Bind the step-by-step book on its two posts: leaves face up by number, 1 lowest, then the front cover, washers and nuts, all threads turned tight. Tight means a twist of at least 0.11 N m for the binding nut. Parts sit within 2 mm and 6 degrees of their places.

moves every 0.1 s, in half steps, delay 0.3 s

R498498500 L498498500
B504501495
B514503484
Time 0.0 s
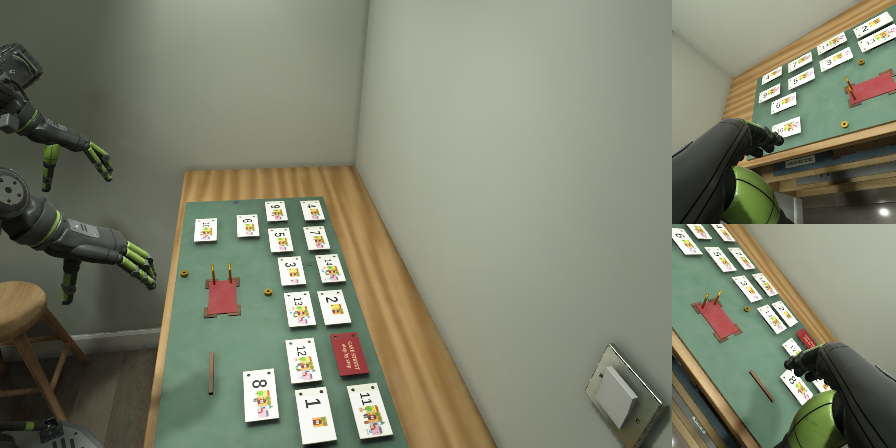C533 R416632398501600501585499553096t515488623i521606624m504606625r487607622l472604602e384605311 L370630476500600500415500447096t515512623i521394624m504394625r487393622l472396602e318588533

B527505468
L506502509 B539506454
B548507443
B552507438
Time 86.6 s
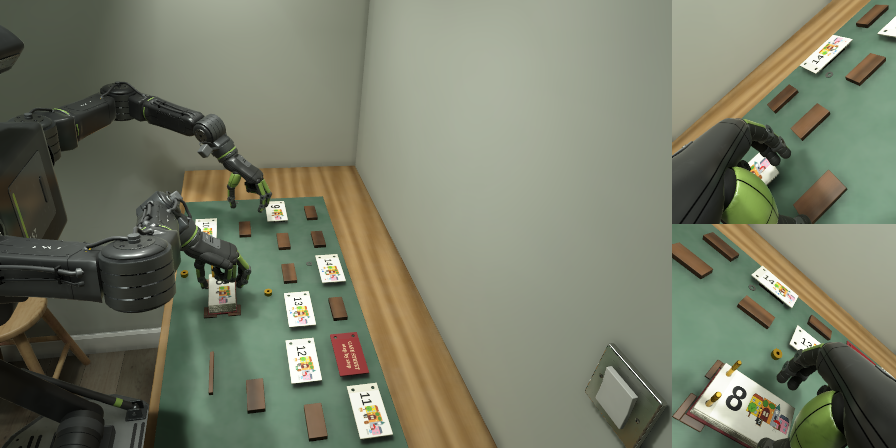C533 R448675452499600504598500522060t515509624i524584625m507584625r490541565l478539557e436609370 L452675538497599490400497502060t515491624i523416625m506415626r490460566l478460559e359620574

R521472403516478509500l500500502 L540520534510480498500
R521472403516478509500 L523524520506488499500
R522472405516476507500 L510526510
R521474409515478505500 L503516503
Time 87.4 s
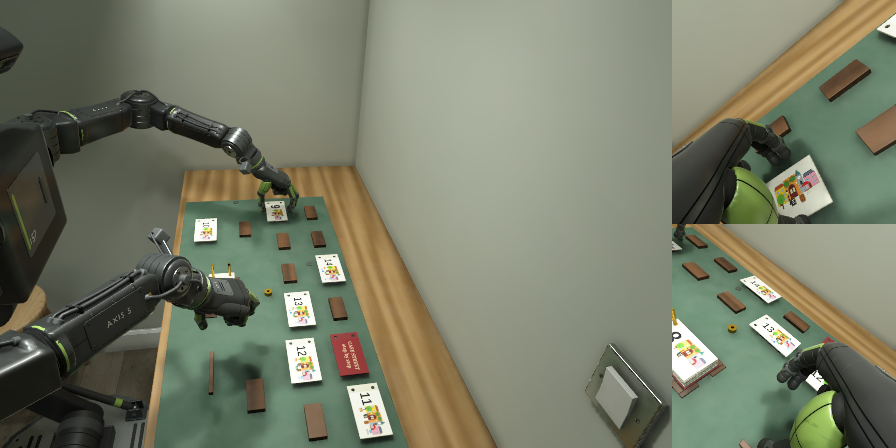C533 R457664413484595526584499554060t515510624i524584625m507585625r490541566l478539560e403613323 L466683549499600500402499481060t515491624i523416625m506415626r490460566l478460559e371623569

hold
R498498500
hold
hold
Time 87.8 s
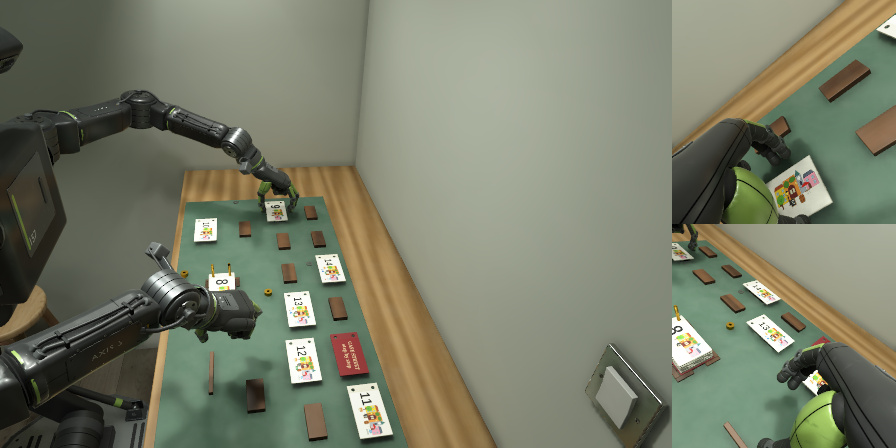C533 R458662407481594528581499558060t515510624i524584625m507585625r490541566l479539560e399614321 L466683549499600500402499481060t515491624i523416625m506415626r490460566l478460559e371623569

hold
R496500501
R497500503
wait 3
L498504500
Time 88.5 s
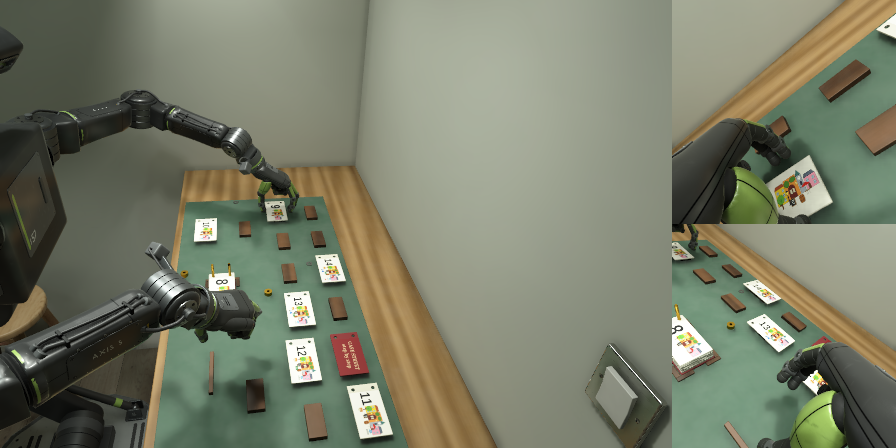C533 R458662407481594528581499558060t515510624i524584625m507585625r490541566l479539560e399614321 L466683549499600500402499481060t515491624i523416625m506415626r490460566l478460559e371623569

L498510500
L498514500
L498514500
hold
hold
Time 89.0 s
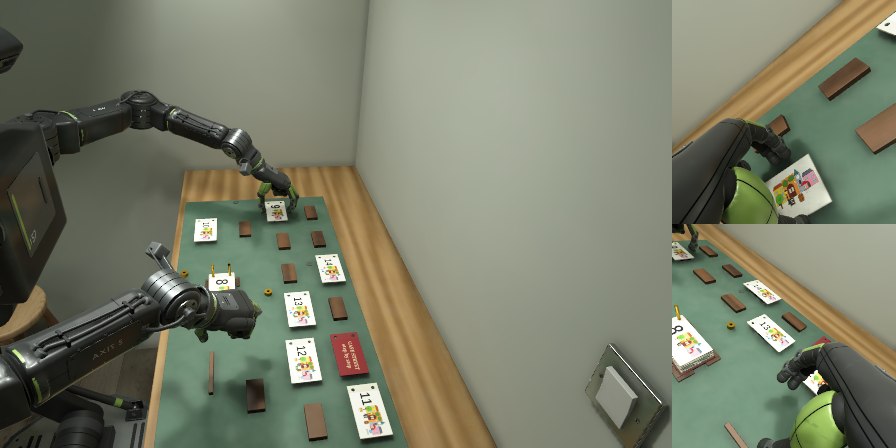C533 R458662407481594528581499558060t515510624i524584625m507585625r490541566l479539560e399614321 L466685549499600500402499481060t515491624i523416625m506415626r490460566l478460559e371624569

hold
Lt500487500i500512500m500512500
hold
Lt500493500i500507500m500508499
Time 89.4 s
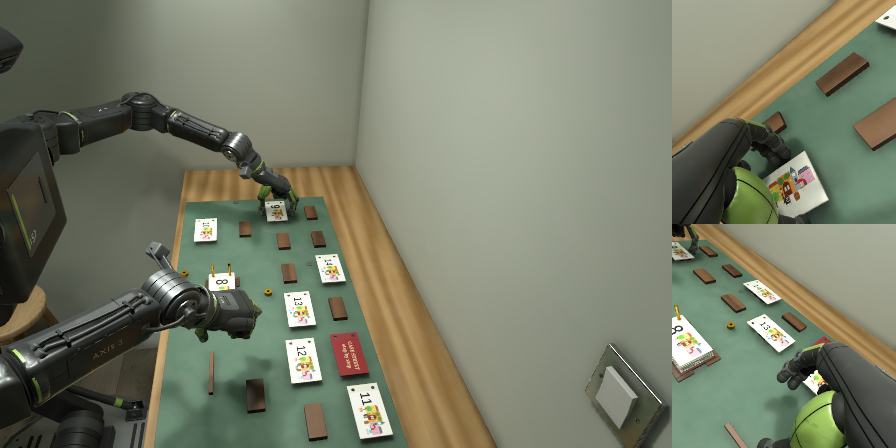C533 R458662407481594528581499558060t515510624i524584625m507585625r490541566l479539560e399614321 L466687549499600500402499481060t515491624i523416625m506415626r490460566l478460559e371624569

Lt500495500i500502500r500500499
Lt500492499i500502500m500504499r500500497l501500498
Lt501491499m500505499
Lt501490498i500503499r500500497l501500497
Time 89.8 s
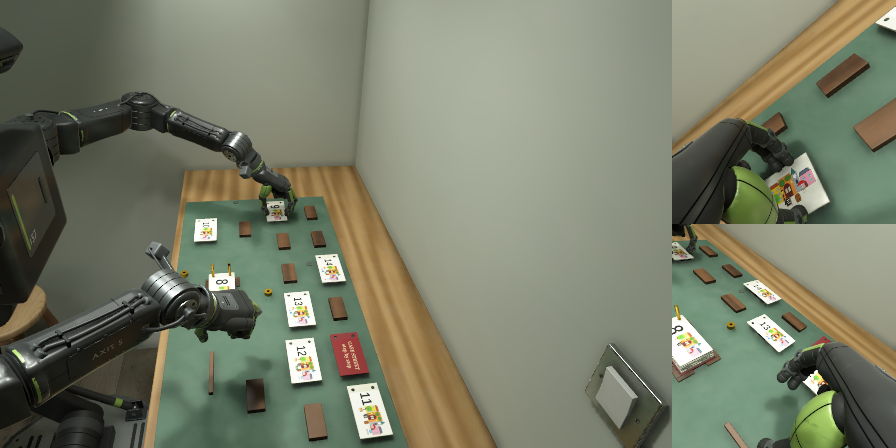C533 R458662407481594528581499558060t515510624i524584625m507585625r490541566l479539560e399614321 L466686549500600500402499481042t515482624i523426625m506424625r490460566l478460559e371624569

Lt501489498m500506498r500500497
Lt501488498i499504499m500507498l500500498
Lt501486497i499505499r500500497l500500498
L498490498t501485497m499508498l500500498
L498472498
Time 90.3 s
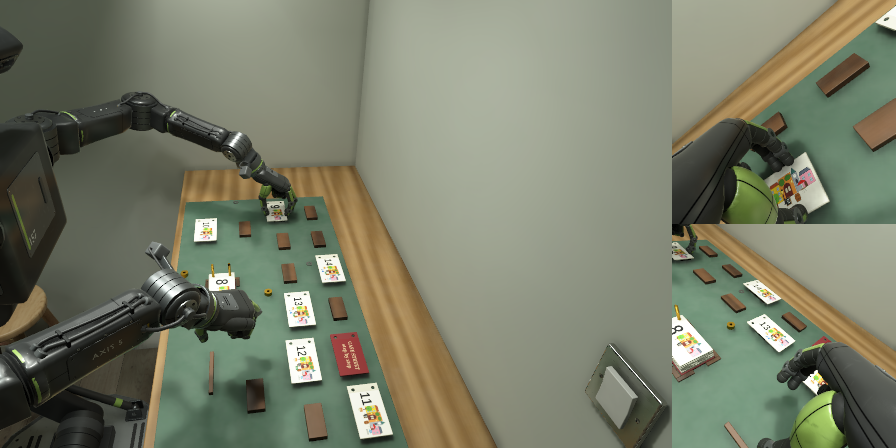C533 R458662407481594528581499558060t515510624i524584625m507585625r490541566l479539560e400614321 L466686549499600500402499481041t515481624i524426625m507424625r490460561l479460556e371624569

L498448492r500499497l500499498
L493432479
L488434456
L484450428500498500500m500508498r500499499l500499498e513478495
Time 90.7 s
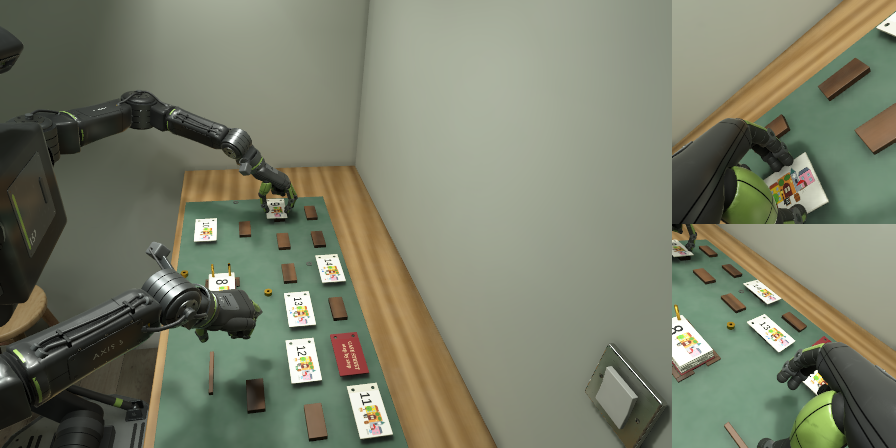C533 R458662407481594528581499558060t515510624i524584625m507585625r490541566l479539560e400614321 L466681548499600500402499481041t514481624i523426625m506424625r490460559l479460553e370622569

L480472408e526484488
L478488402e530494485
L475498399r499499499e538500479
L475498399500498500500e542500476
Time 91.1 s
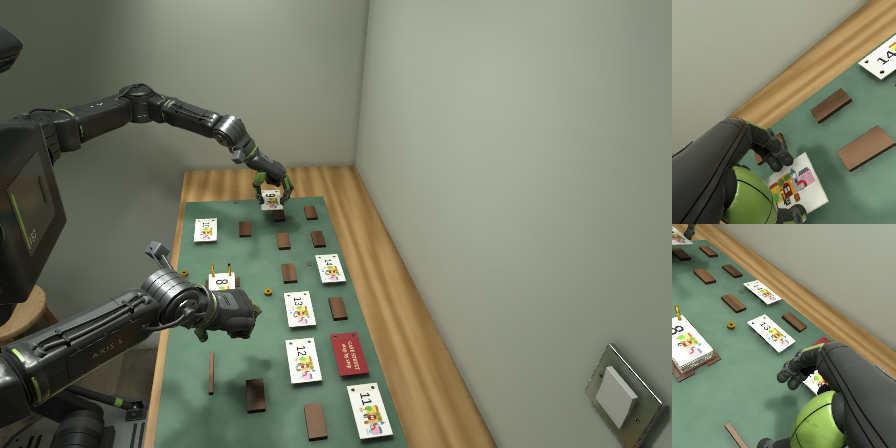C533 R458662407481594528581499558060t515510624i524584625m507585625r490541566l479539560e399614321 L463670534500600500402500480041t514481624i523426625m506424625r490458557l478459551e373618569

L475498399e547502471
L475498399e552500466
L477500398e558496458
L478500400
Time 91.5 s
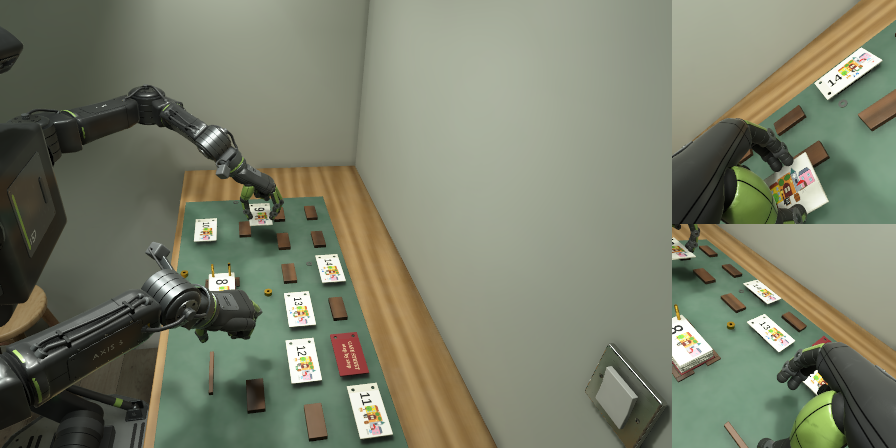C533 R458662407481594528581499558060t515510624i524584625m507585625r490541566l479539560e399614321 L458670512500600500402500479041t514481624i523426625m506424625r490458556l478458551e382618564

L475498399500498500500
L474498399
L476498401
L475498399e559498423
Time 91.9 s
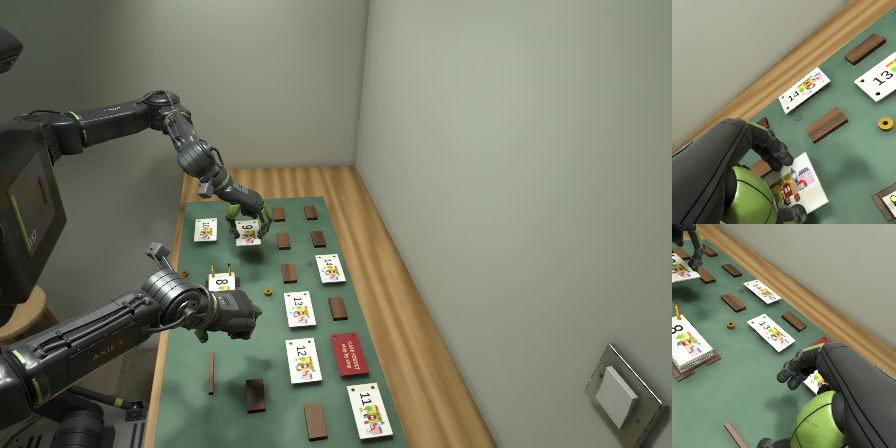C533 R458662407481594528581499558060t515510624i524584625m507585625r490541566l479539560e399614321 L453670489500600500402500478041t514481624i523426625m506424625r490458556l478458551e395618553

Re503490503 L477498405
L478498409500498500500
L482502426
L487508452
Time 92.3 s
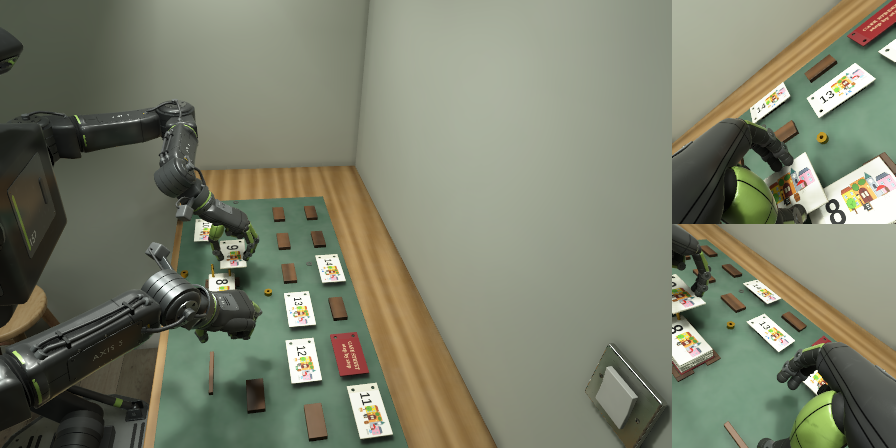C533 R458663407481594528581499558060t515510624i524584625m507585625r490541566l479539560e400613321 L448670467500600501402500478041t514481624i523426625m506424625r490458556l478458551e407618537

L493508477
L494504493
R497496503
hold
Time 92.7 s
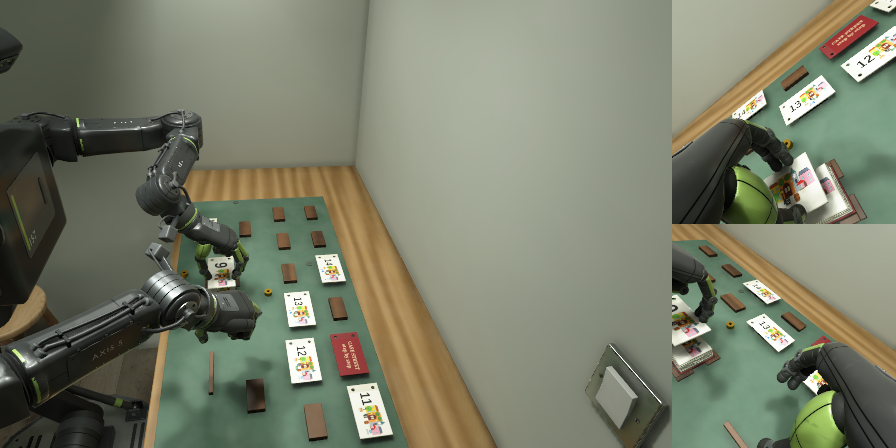C533 R458662407481594528581499558060t515510624i524584625m507585625r490541566l479539560e400612321 L446672455500600501403500477041t514481624i523426625m506424625r490458556l478458551e412620526

hold
hold
hold
L498498502
hold
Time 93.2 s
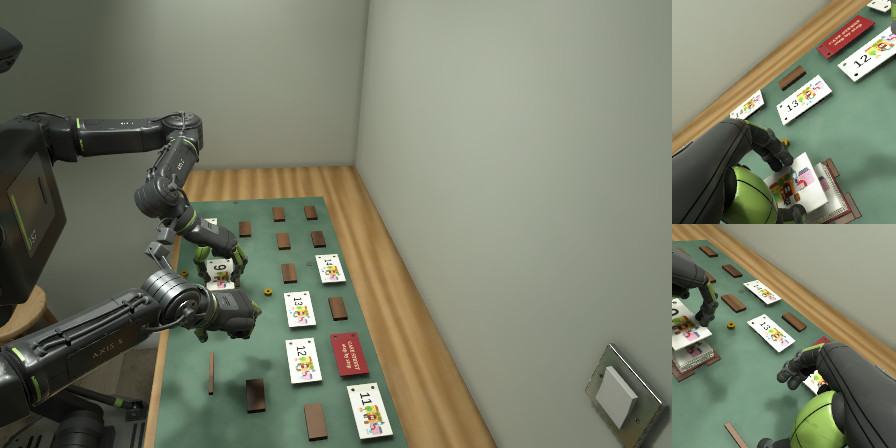C533 R458662407481594528581499558060t515510624i524584625m507585625r490541566l479539560e400612321 L446672455500600501403500477041t514481624i523426625m506424625r490458556l478458551e412620526

hold
L497500503502502500500
L497502503
hold
L498502500500502500500
L498504500
L498504502
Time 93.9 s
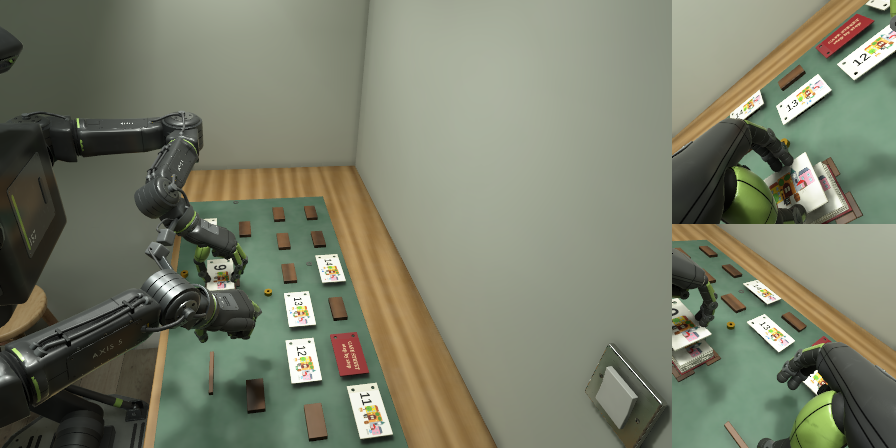C533 R458662407481594528581499558060t515510624i524584625m507585625r490541566l479539560e400612321 L446673455500600501402501478041t514481624i523426625m506424625r490458556l478458551e412620526

L498502502
hold
hold
hold
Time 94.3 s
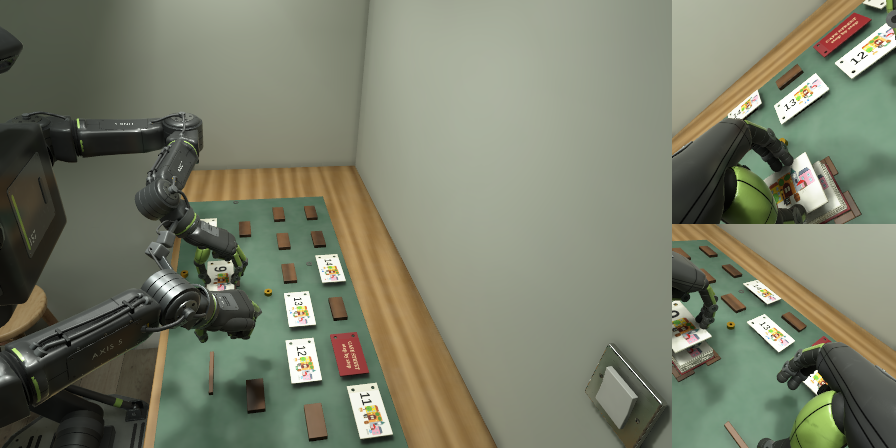C533 R458662407481594528581499558060t515510624i524584625m507585625r490541566l479539560e400612321 L446674455500600502402500479041t514481624i523426625m506424625r490458556l478458551e412621526

L496508501
L496516501
L497520503
L497522503
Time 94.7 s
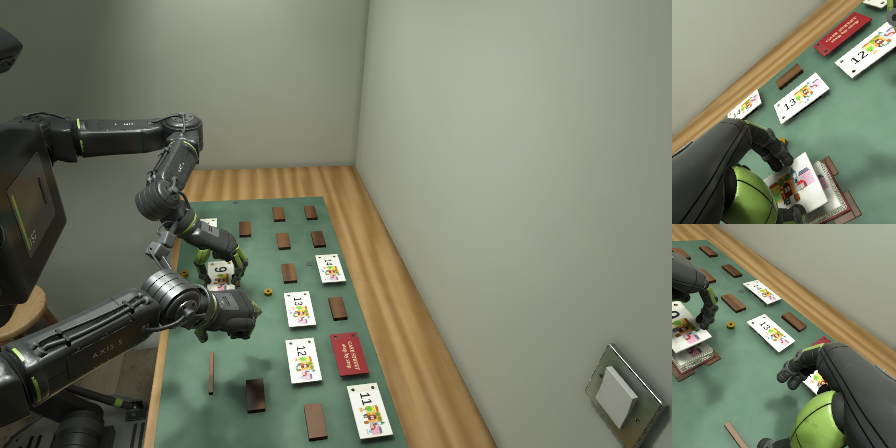C533 R458662407481594528581499558060t515510624i524584625m507585625r490541566l479539560e400612321 L446675455500600502402501479041t514481624i523426625m506424625r490458556l478458551e412621526

L498522500
L498520500
hold
hold
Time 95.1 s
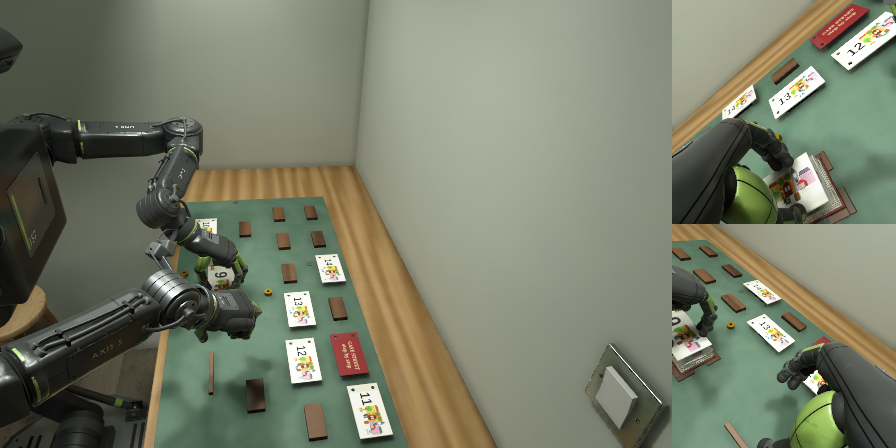C533 R458662407481594528581499558060t515510624i524584625m507585625r490541566l479539560e400612321 L445680455500600502402501479038t515479624i523430624m506422626r490458556l478458551e412625526

L498498502
hold
Lr500499500
Lt501493499i500497501m500506498r500500502l500501501
Lt500504500i501490501m500499499r500502506l501502505
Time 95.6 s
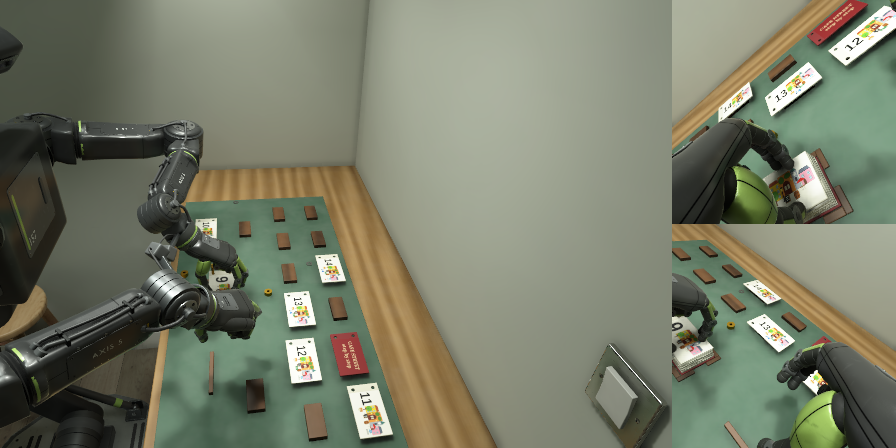C533 R458662407481594528581499558060t515510624i524584625m507585625r490541566l479539560e400612321 L445681455500600502402501479038t515479624i523431624m506422626r490458556l478458551e412626526

Lt500511500i501486501m500495499r500502505l501503506
Lt500512500i501489500m500494499r500501507l501501506
Li500494500m500495500l500500504
Lr500501503
Lt500501500r500500502l500500502
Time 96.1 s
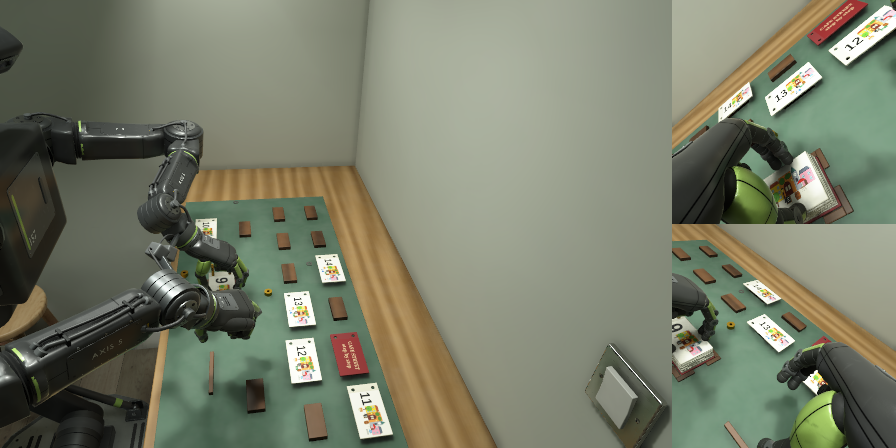C533 R458662407481594528581499558060t515510624i524584625m507585625r490541566l479539560e400612321 L445681455500600502402501479051t515485624i524419625m506419625r490459561l479461556e412626526

L498494500r500500501
L498476500
L495458507e500474502
L487448532e490464529
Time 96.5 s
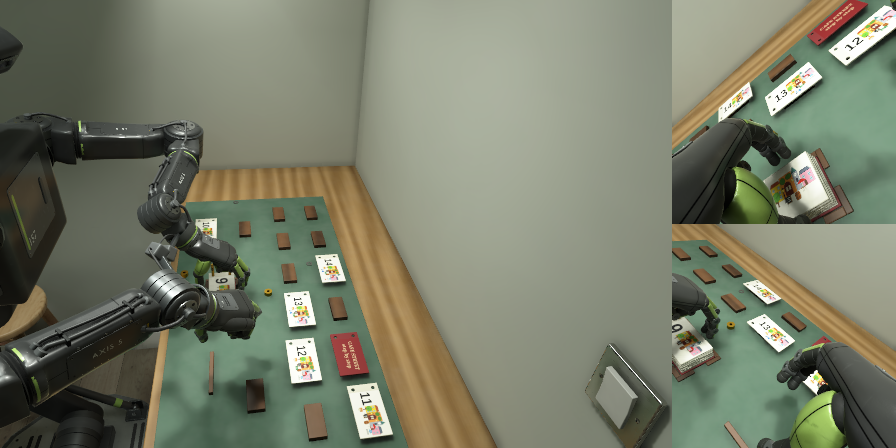C533 R458662407481594528581499558060t515510624i524584625m507585625r490541566l479539560e400612321 L445681455500600502402500479060t515491624i523416625m506416625r490460566l478461560e412625526

L478448558
L469468583
L461488599
L460498605e430494600
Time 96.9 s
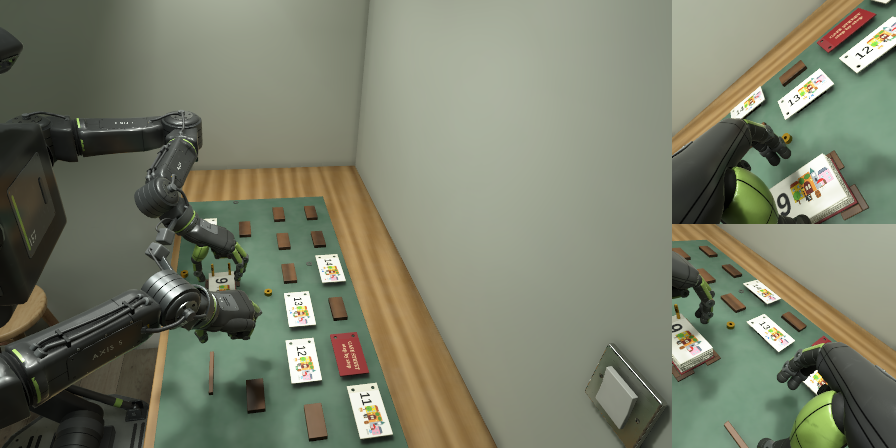C533 R458662407481594528581499558060t515510624i524584625m507585625r490541566l479539560e400613321 L443671462500600502402501479060t515491624i523416625m506416625r490460566l478461560e410619532

L460500605500502500500e417490596
L459498603
L459498603
L461500603498500502500
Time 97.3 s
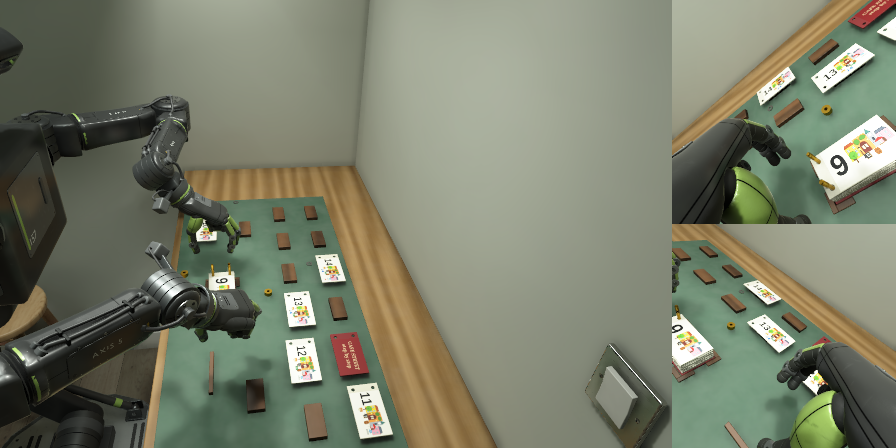C533 R458662407481594528581499558060t515510624i524584625m507585625r490541566l479539560e399613321 L435670484501600501402501480060t515491624i523416625m506416625r490460566l478461560e394618554

L461502603
L464512596500502500500
L469524581
L479534554
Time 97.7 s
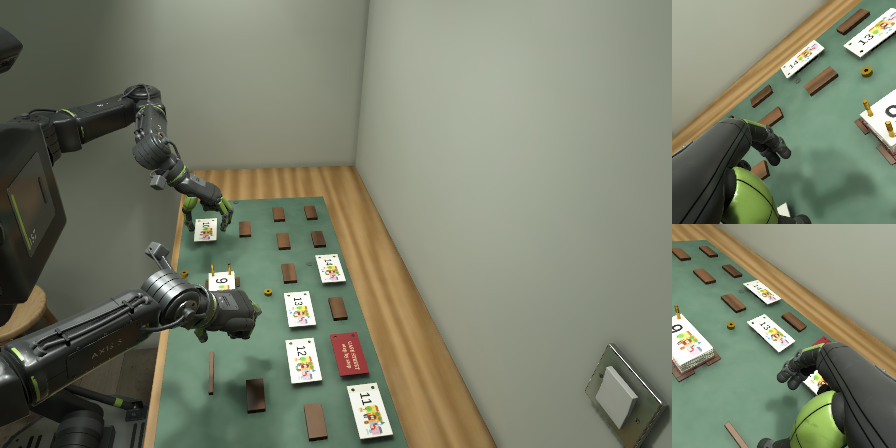C533 R458662407481594528581499558060t515510624i524584625m507585625r490541566l479539560e399613321 L426670506500600500402500480060t515491624i523416625m506416625r490460566l478461560e368618571

L487542532
L495544513
L497538507
L498522502
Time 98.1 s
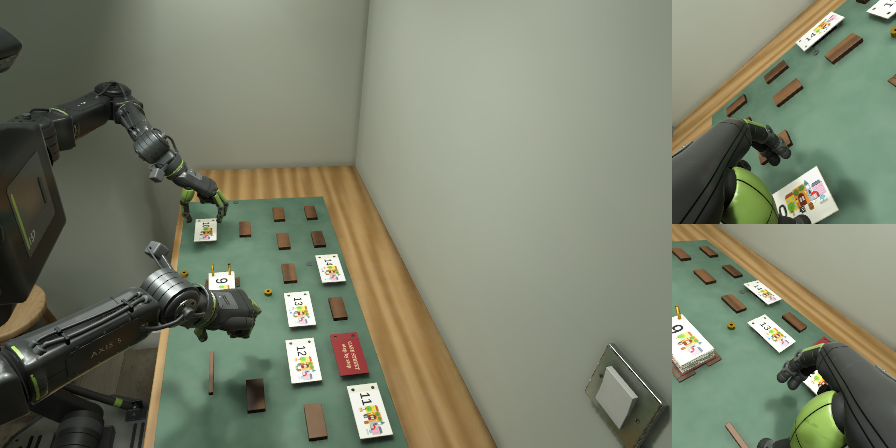C533 R458662407481594528581499558060t515510624i524584625m507585625r490541566l479539560e400613321 L421678519500600500402500481060t515491624i523416625m506416625r490460566l478461560e351621575

hold
hold
hold
hold
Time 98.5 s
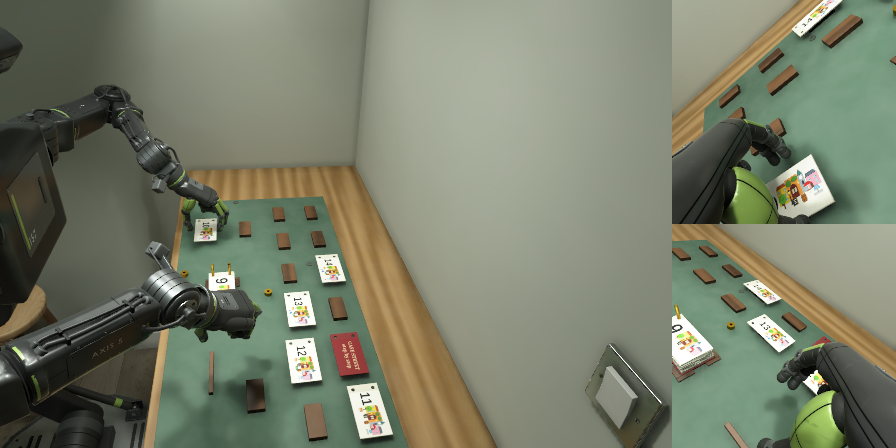C533 R458662407481594528581499558060t515510624i524584625m507585625r490541566l479539560e400613321 L421683520500600500402500481060t515491624i523416625m506416625r490460566l478461560e350623575

hold
L498498498
hold
L498498498
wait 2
L500504500e502494502
L500512500
L498514498
L498514498
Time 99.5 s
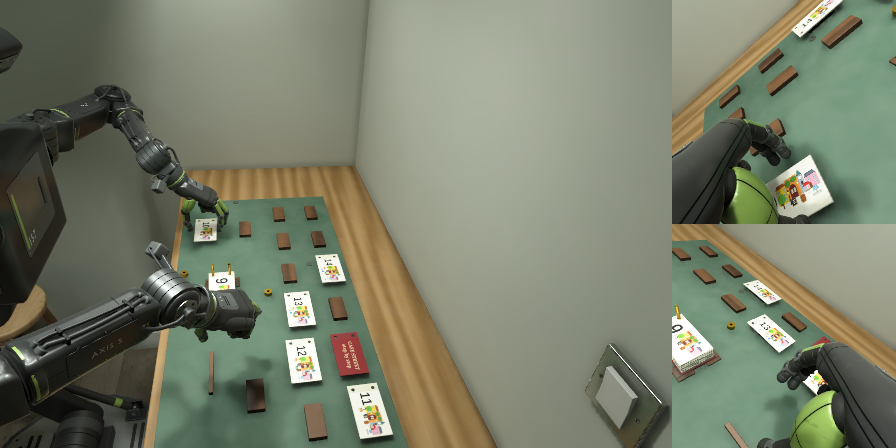C533 R458662407481594528581499558060t515510624i524584625m507585625r490541566l479539560e400613321 L421683520500600500402500481060t515491624i523416625m506416625r490460566l478461560e351622575

hold
hold
hold
hold
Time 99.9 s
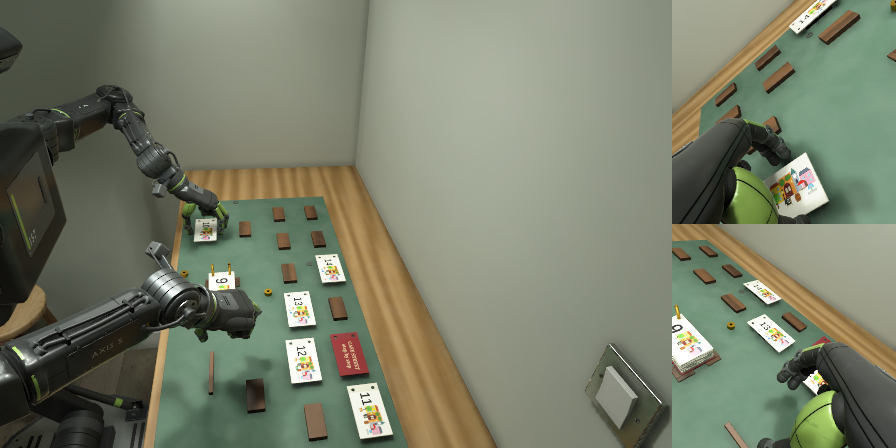C533 R458662407481594528581499558060t515510624i524584625m507585625r490541566l479539560e400613321 L421686519500600500402500481060t515491624i523416625m506416625r490460566l478461560e351623575

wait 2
Lt500487500i500512500m500512500
hold
Lt500493500i500507500m500508500
L498500500t500496500m500501500r500500499l501500499
Lt501492499i500501500m500503499r500500497l501500497
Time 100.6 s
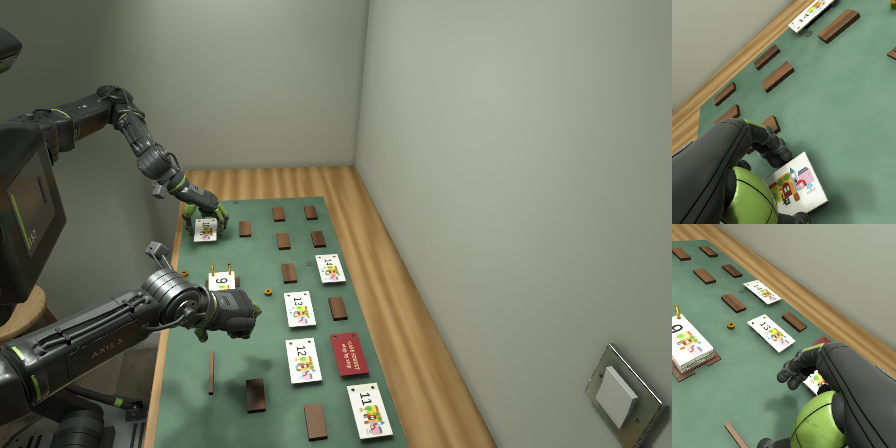C533 R458662407481594528581499558060t515510624i524584625m507585625r490541566l479539560e400613321 L422686520500600500402500481043t515482624i524425625m506424625r490460566l478461560e351623575

Lt501491499i500502500m500504499
Lt501490498i500503499r500500497l501500497
Lt501489498m500505498r500500497l500500497
Lt501488498i499504499m500506498
Lt501486497i499505499r500500497l500500498
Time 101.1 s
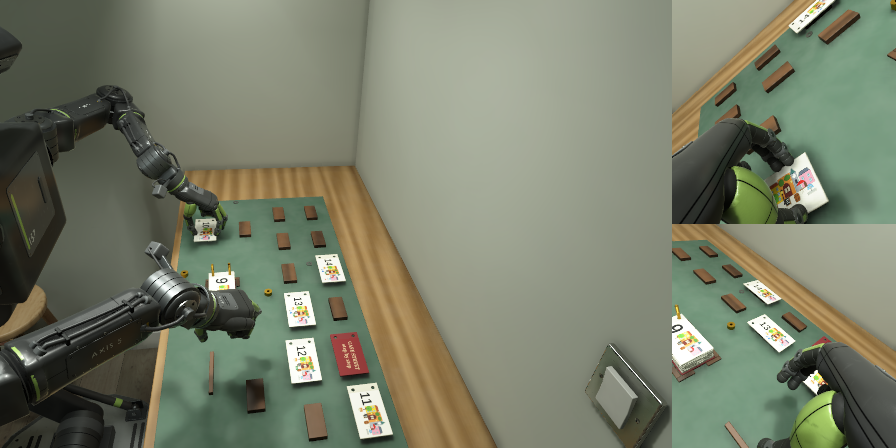C533 R458662407481594528581499558060t515510624i524584625m507585625r490541566l479539560e400613321 L421686520500600500402500481041t515481624i524426626m506424625r490460563l479461557e351623575

L498490500m499507498r500499497l501499498
L498474500
L501452494
L504436483r500499498l500499498
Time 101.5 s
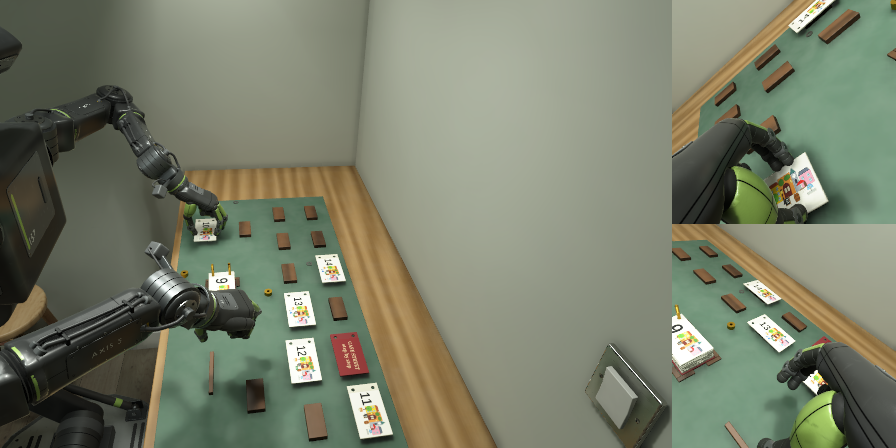C533 R458662407481594528581499558060t515510624i524584625m507585625r490541566l479539560e400613321 L421686520500600500402500481041t515481624i523426625m507423625r490460560l479461554e351623575

L512438462
L523452438500498500500
L529470418r500499499l499499499e613486465
L533486411
